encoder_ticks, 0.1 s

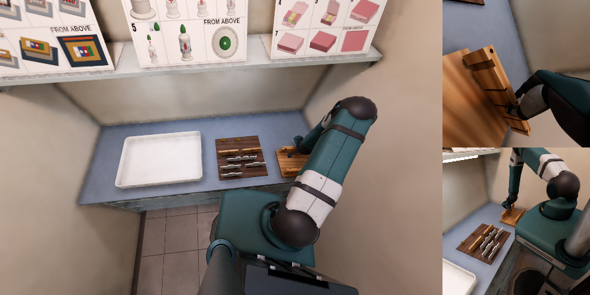R joints 23 64 107 -35 -47, 566 -230 96, 7 -51 -86, 97 22 -5, 6, tips 16 31 125, 16 60 125, 7 45 63. Torso joints 870. Base. Camera 4 185 964, 47 9 -88, 18 -98 0
2310,2771,3264,1652,1512,6,16,31,125,16,60,125,7,45,63,870,0,0,2048

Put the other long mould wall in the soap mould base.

2309,2779,3259,1649,1512,0,17,49,119,19,43,119,7,45,63,870,0,0,2048
